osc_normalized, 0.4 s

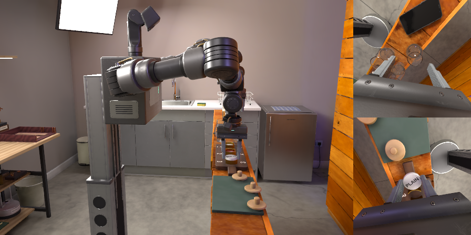R 467 -186 1072, 0 0 -100, -100 1 0, 45. L 514 343 1161, -1 0 -100, 91 41 -1, 85. Base. Camera 399 -1245 1431, -13 97 -19, 99 13 -1

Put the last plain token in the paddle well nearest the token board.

[0.034, 0.395, -0.055, 0.000, 0.000, 0.000, 0.36, 0.037, 0.014, -0.074, 0.000, 0.000, 0.000, -0.55, 0.000, 0.000, 0.000]
